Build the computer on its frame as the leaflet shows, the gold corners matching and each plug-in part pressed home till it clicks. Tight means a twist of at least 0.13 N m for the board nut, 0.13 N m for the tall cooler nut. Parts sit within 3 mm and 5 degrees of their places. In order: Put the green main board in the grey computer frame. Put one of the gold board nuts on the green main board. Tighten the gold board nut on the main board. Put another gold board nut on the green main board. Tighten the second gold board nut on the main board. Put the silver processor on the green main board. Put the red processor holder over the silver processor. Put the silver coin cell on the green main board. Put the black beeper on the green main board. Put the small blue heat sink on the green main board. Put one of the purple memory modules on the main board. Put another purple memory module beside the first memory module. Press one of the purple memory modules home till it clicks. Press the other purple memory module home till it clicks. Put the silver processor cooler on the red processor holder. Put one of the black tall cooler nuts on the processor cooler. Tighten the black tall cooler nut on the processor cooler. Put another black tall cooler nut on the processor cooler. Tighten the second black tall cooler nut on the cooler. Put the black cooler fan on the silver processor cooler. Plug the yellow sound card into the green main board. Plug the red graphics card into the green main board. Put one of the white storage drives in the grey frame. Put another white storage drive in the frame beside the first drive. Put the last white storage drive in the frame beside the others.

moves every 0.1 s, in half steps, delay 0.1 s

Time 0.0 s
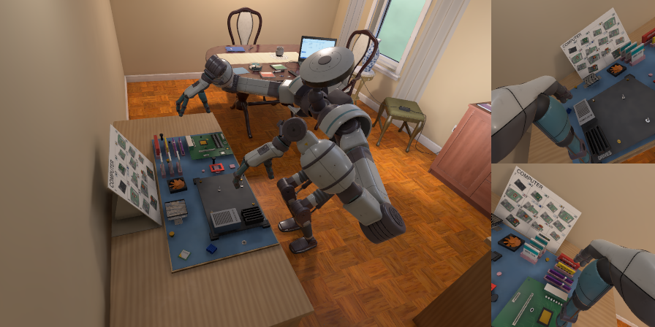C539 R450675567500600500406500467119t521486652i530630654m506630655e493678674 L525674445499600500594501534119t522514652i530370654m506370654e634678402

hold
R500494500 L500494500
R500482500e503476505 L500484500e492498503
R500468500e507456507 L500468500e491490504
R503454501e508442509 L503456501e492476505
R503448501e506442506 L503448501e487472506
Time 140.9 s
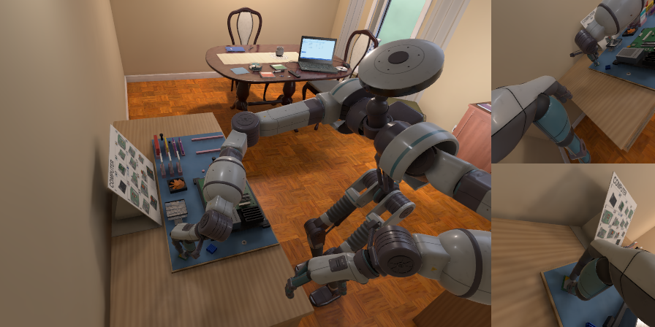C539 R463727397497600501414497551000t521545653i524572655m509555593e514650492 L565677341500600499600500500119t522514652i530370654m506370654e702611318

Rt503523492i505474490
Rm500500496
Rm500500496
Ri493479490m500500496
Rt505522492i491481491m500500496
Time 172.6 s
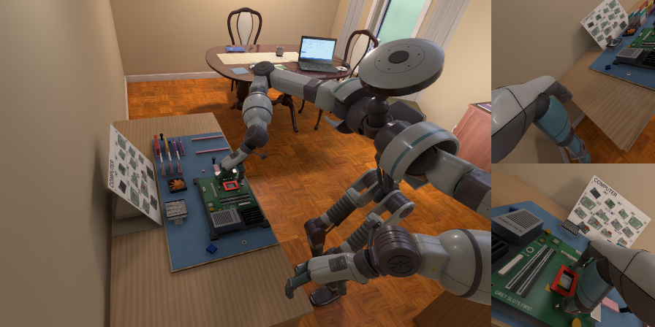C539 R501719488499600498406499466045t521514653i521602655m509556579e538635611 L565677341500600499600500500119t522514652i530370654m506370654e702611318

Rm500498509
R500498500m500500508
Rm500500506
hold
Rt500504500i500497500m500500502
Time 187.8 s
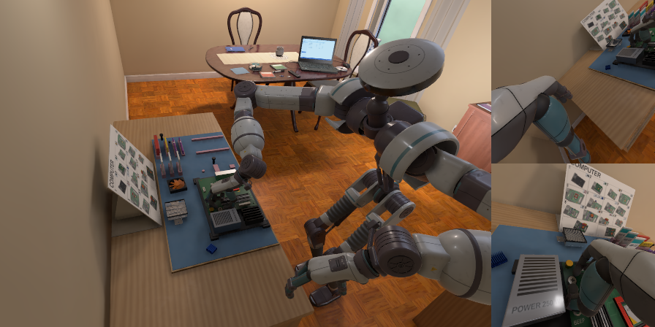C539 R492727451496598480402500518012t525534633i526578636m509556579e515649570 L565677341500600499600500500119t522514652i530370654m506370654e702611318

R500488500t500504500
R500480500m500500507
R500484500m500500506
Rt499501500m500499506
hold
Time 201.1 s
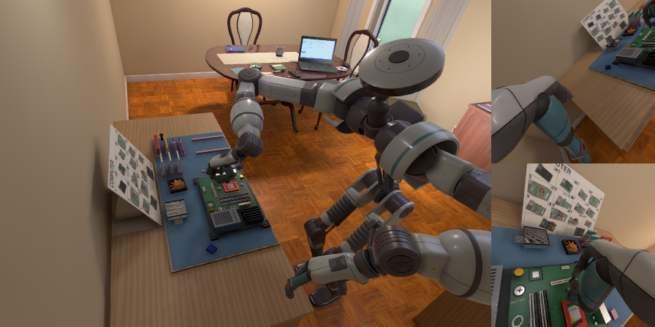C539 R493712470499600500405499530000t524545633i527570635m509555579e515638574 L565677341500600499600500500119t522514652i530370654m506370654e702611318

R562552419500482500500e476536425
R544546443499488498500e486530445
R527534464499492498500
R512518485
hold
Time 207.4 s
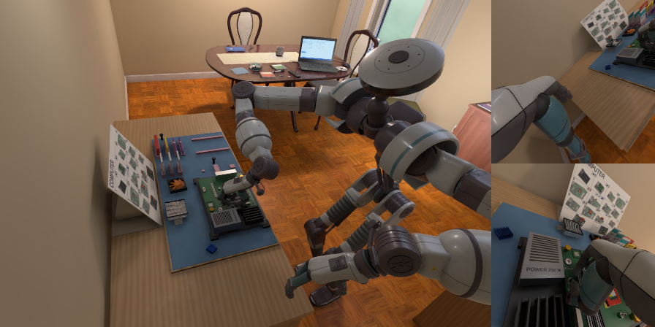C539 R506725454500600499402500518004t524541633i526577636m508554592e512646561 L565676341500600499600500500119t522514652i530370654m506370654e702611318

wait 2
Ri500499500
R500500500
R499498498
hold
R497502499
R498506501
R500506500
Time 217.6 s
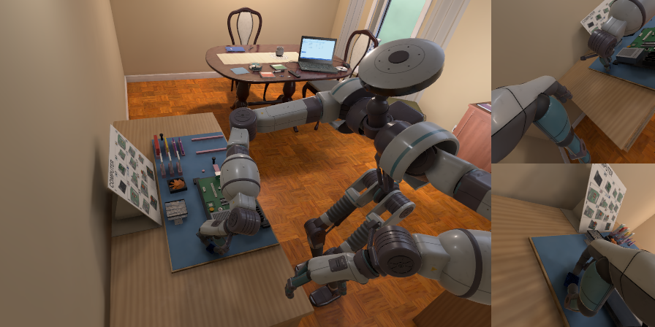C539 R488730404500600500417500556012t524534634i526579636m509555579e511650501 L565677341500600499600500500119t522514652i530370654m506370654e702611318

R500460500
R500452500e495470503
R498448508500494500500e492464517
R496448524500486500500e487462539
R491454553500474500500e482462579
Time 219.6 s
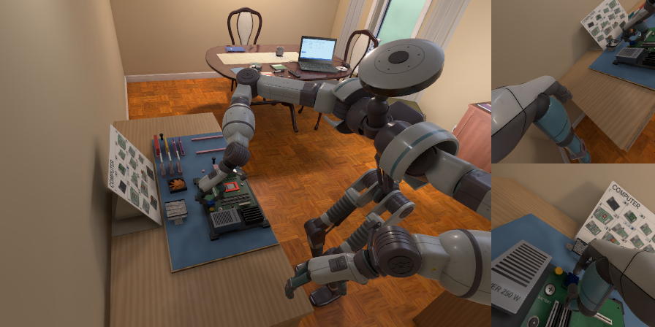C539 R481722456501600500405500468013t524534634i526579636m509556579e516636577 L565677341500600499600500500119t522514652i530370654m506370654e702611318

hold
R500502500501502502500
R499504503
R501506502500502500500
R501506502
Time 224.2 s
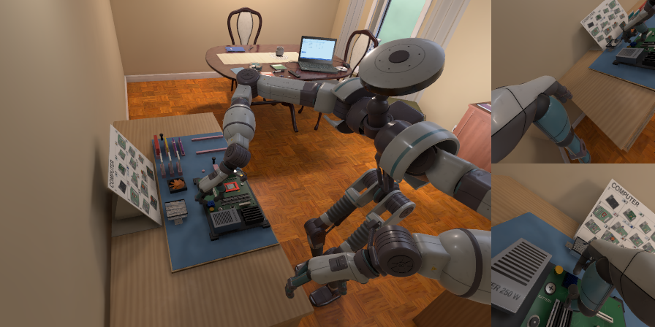C539 R481724456500600500405500469015t523533634i526582636m509555581e516636577 L565676341500600499600500500119t522514652i530370654m506370654e702611318

Rm500500508
Rm500500507
R500496500
R500488500
R500476500
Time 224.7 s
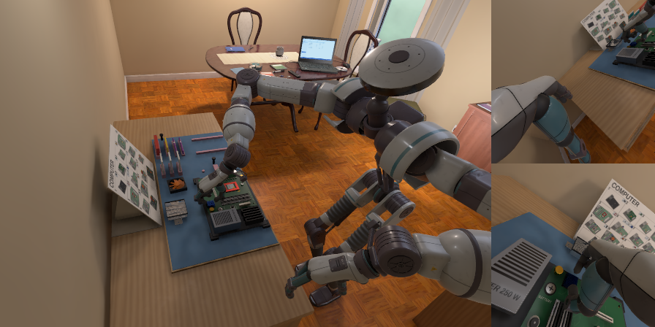C539 R481723456500600500405500469016t524532633i526584635m509554592e516636577 L565677341500600499600500500119t522514652i530370654m506370654e702611318

R500466500
R500468500
R500482500
hold
hold
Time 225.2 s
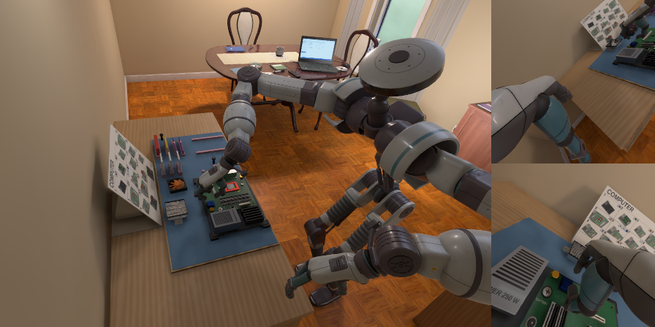C539 R481717456500600500405500469016t524532633i526584635m509554592e517633578 L565677341500600499600500500119t522514652i530370654m506370654e702611318

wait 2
Rt500500501i499501502
Rt501493510i498511512
Rt500476519i496527519
Rt500466518i497536514
Rt498464508i499531504
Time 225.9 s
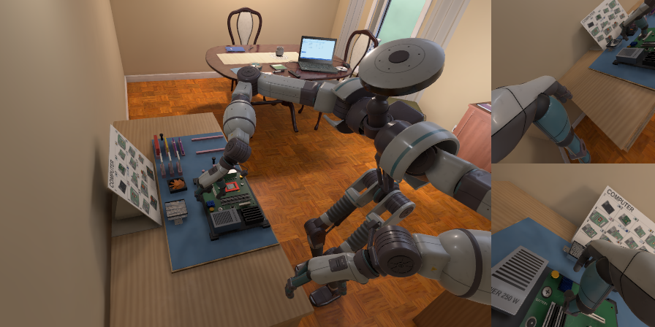C539 R481717456500600500405500469052t524511652i521611654m509554592e517633578 L565677341500600499600500500119t522514652i530370654m506370654e702611318

Rt497477501i500517499
Ri500508499
Rt499495499
hold
R497496507t500506501i500498501e501490502
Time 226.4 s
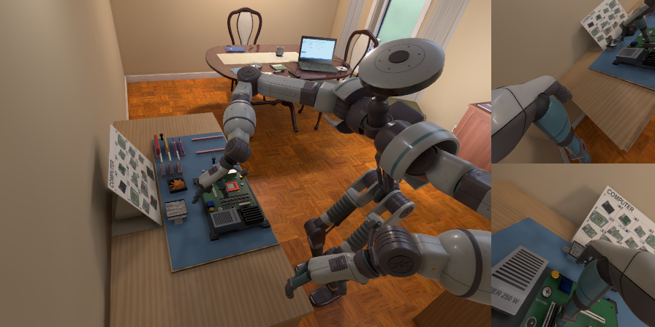C539 R481717456500600500405500469084t521486652i522628653m509554592e517633578 L565677341500600499600500500119t522514652i530370654m506370654e702611318

R490490518t500511501i500495501
R482484538499500503500t500513501i500492501
R472480563t500511501i500491501
R464478580498502501500i500491500e537486569
R461476587498504501500i500490500e541482571
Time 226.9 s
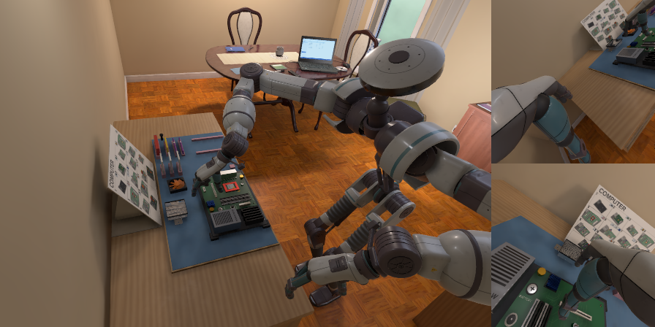C539 R475713468499600499405499470062t522503655i522616655m509554592e522630588 L565677341500600499600500500119t522514652i530370654m506370654e702611318

R462476584t500500498i500489500e541488564
R462476584501502502500t500504499i500489500e543490563
R460474585t500508500i500489500e545486562
R462476584499502503500t500510500i500489500e545488559
R460474585499504503500t500510500i500490500
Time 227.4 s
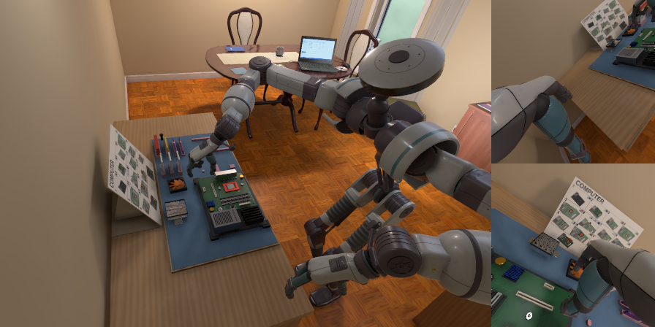C539 R465707490497600499404497471046t522510654i522599655m509554592e533627605 L565677341500600499600500500119t522514652i530370654m506370654e702611318

R462474584t500509500i501490500
R460474585t500509500i501489500
R461478583499502503500t500510500i501489500e540492541
R462482584t500510500i501489500
R462484584499502503500t500510500i501492500
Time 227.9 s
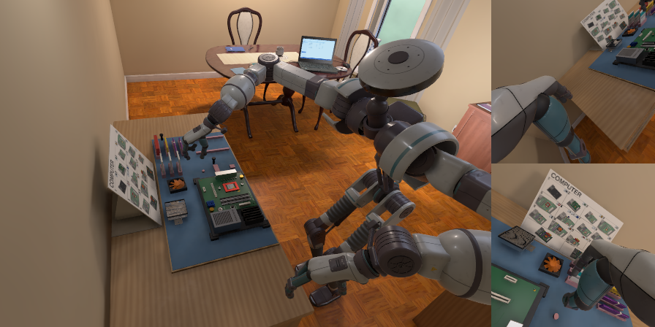C539 R455700512495600498404495473024t522524654i523582655m509554592e544626617 L565677341500600499600500500119t522514652i530370654m506370654e702611318

R460490585t500511500i501494500
R462498584499504503500t500511500i501496500
R461506583i500499500e531500525
R462518584t500505498i501492498
R459526584501502502500t500502500i500499500
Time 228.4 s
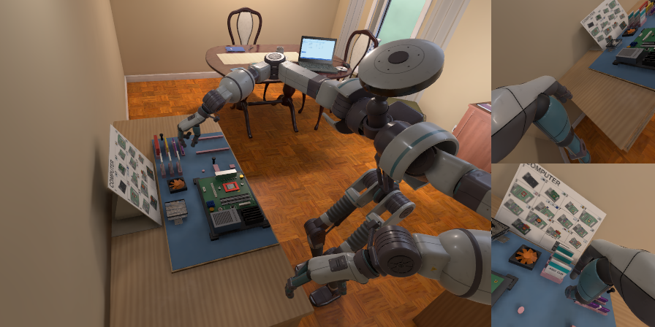C539 R444700534494600498403493475006t522538653i524575655m509554592e552627624 L565676341500600499600500500119t522514652i530370654m506370654e702611318

R462542584501504502500t500501500
R460544585499504503500t500508498i500495498m500500499
R463550586t500501500i500501500m500500501
R464548580499502503500t500503499i500498499e505506504
R467548571499502503500t500509498i501492498m500500498
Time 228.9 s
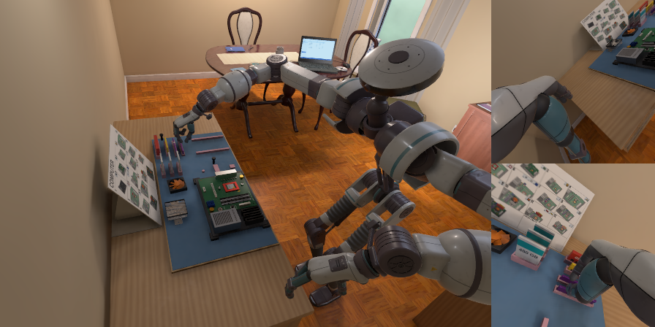C539 R434712556493600498403493478001t522542653i524572654m509554593e555630626 L565677341500600499600500500119t522514652i530370654m506370654e702611318

R474542555499502503500t502518494i503482494m500499496
R483538537t502518493i503482493
R490524518t499492503i498510503m500500502
R495510508t499491503i498511503
hold
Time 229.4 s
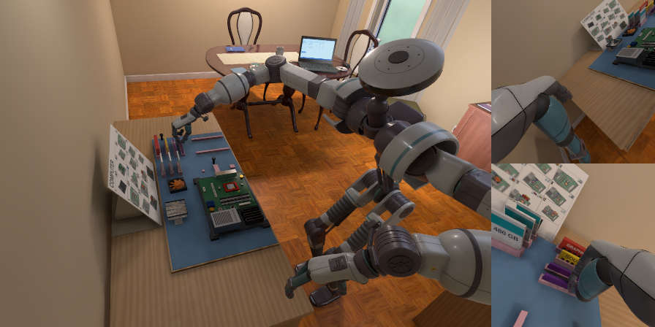C539 R429720564492600497403492478000t521545653i524571654m509554592e555632626 L565677341500600499600500500119t522514652i530370654m506370654e702611318

hold
hold
R500512500501500502500
R500522500
R502522499
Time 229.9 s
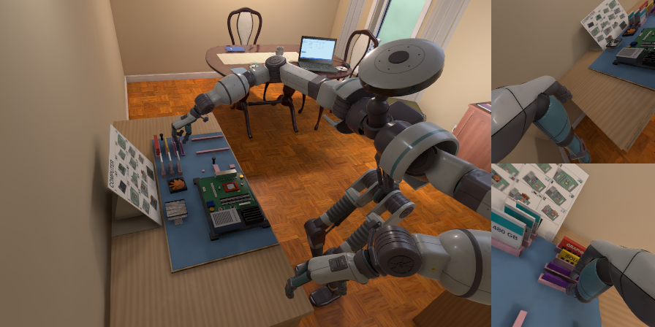C539 R430722564491600498403491478003t521541653i524575655m509554592e554632625 L565677341500600499600500500119t522514652i530370654m506370654e702611318

R500516500
R500510500
R500506500
R500502500
hold
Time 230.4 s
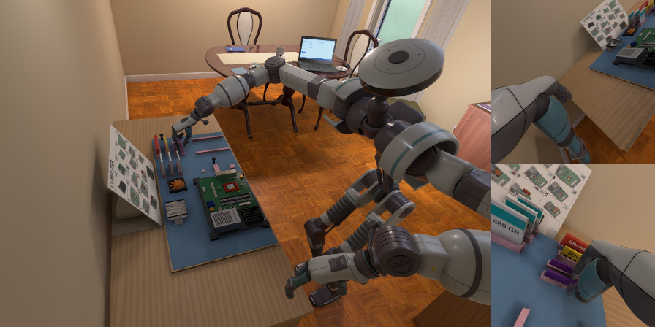C539 R430724564491600498403491478003t521541653i524575655m509554592e554633625 L565677341500600499600500500119t522514652i530370654m506370654e702611318

hold
Rt500505500i500497500
Rt500506500i500495500
Rt500506500
Rt500505500i500495500
Rt500505500i500495500
Rt501505498i501495498
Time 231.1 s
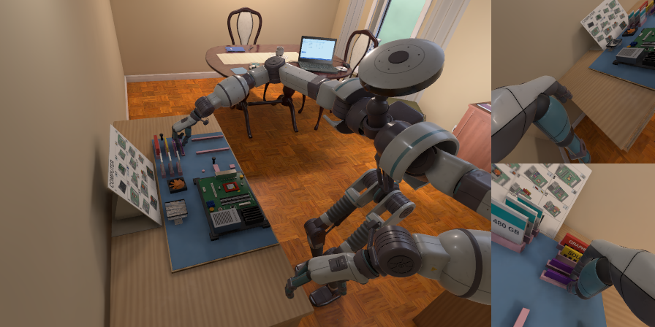C539 R430724564491600498403491478000t521547654i524571656m509554592e554633625 L565677341500600499600500500119t522514652i530370654m506370654e702611318

Rt502513495i503487495m500500497
Rt503521491i504479491m500499496
Rt503522491i504478491
R500500500i503477490m500500496
Rt502521492m500500496
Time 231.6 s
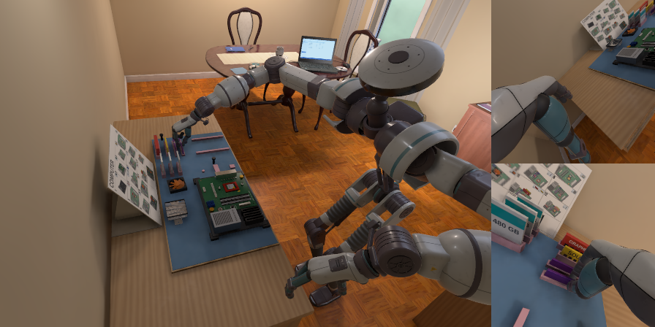C539 R429724564491600498403491479000t522550653i527569655m509553589e554633625 L565677341500600499600500500119t522514652i530370654m506370654e702611318

Rm500500496
Rm500500496
hold
Rm500500496
hold
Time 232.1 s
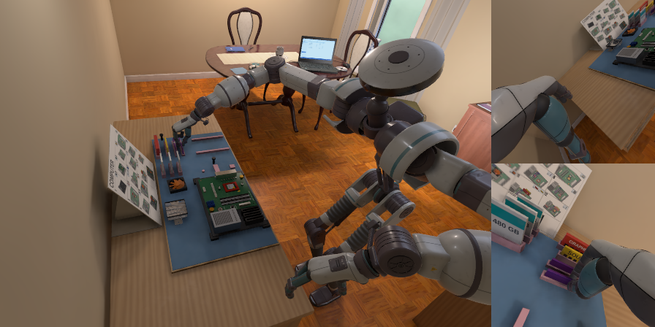C539 R429724564491600498403491478000t521549653i525569655m509554583e554633625 L565677341500600499600500500119t522514652i530370654m506370654e702611318

hold
R500498500m500502498
R500496500
R500492500
R500490500
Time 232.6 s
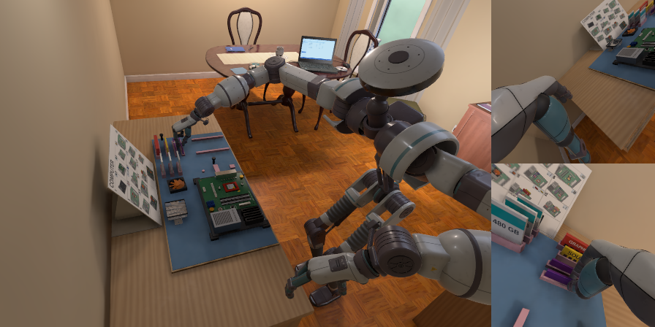C539 R429724564491600498403491478000t521549653i525569655m509556579e554633625 L565677341500600499600500500119t522514652i530370654m506370654e702611318

R500486500
R500482500
R500484500
hold
hold
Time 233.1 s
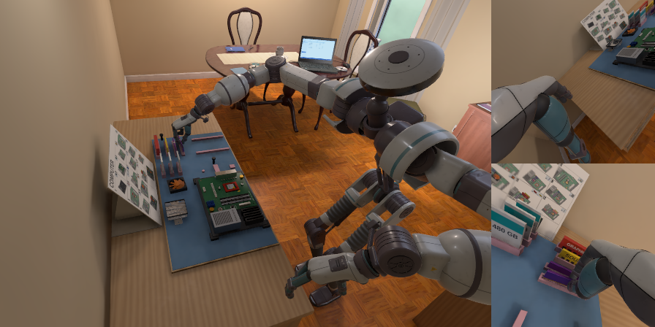C539 R429720564491600498403491479000t521549653i525569655m509556579e555632626 L565677341500600499600500500119t522514652i530370654m506370654e702611318

hold
R512490485500494500500
R526480467500486500500
R550472437501472502500e518490512
R568472413501460502500e518488512
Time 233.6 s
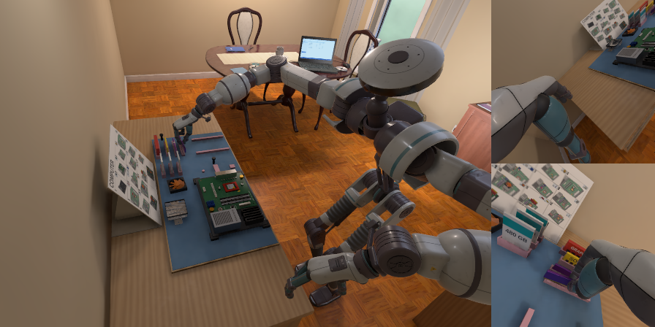C539 R435717558491600498406490469000t521549653i525569655m509556579e557632627 L565677341500600499600500500119t522514652i530370654m506370654e702611318

R579468401500454500500e518488512
R580470399499452498500
R579468397499452498500
R580468399500452500500
R580470399500452500500
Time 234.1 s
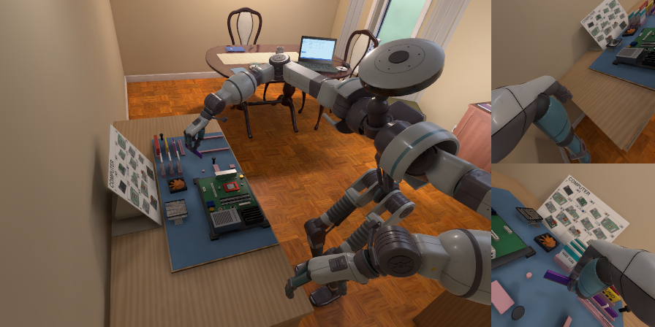C539 R455709532491599495426490433000t521549653i525569655m509556579e559630629 L565677341500600499600500500119t522514652i530370654m506370654e702611318

R580470399499452498500t504521492e484490489
R580474399501452497500
R579476397499454498500
R581484397499454498500
R580490399499452498500e458496468
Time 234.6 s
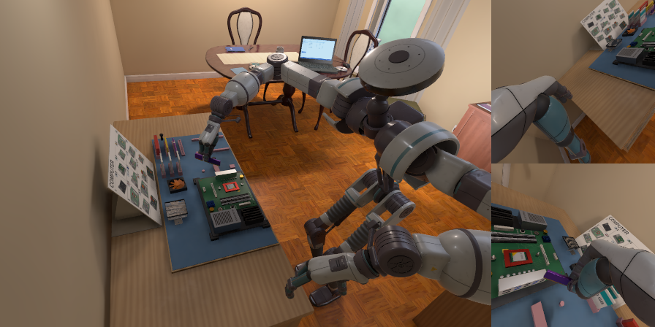C539 R476703506493599493460490409000t521549653i525569655m509556579e554629625 L565677341500600499600500500119t522514652i530370654m506370654e702611318

R579498397500452500500e451494460
R579506397500452500500e444494453
R579518397499452498500
R576530401499454498500
R571536407500458500500
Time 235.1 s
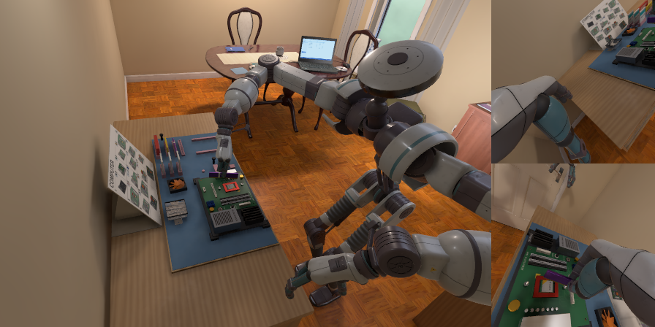C539 R497705480496599491501491400000t521549653i525569655m509556579e540629612 L565676341500600499600500500119t522514652i530370654m506370654e702612318

R563548421500464500500e445518438
R545542445499474498500e460518450
R526532467499484498500e476510470
R513520487499492498500
R504506495
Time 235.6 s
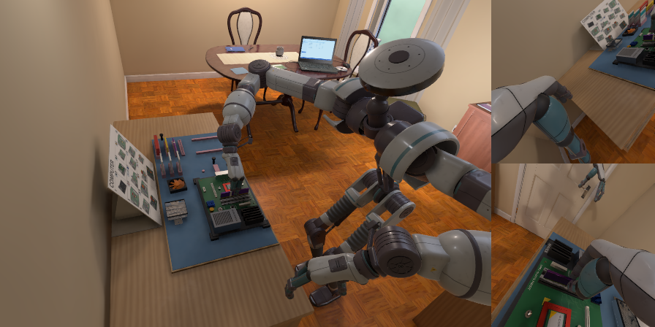C539 R507715467498600491521491403000t521549653i525569655m509556579e530632601 L565677341500600499600500500119t522514652i530370654m506370654e702611318

hold
hold
R498500501496504498500
R499502503494508494500
R499504503494506494500
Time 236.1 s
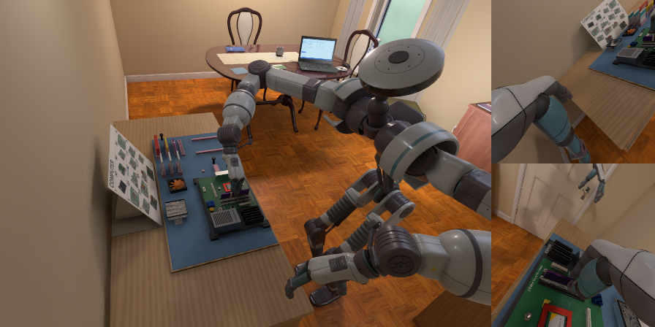C539 R507715467500599488519489402000t521549653i525569655m509556579e531633602 L565677341500600499600500500119t522514652i530370654m506370654e702611318

R501504502
R500506500
R500506500t505521492
R498504501
R499502503
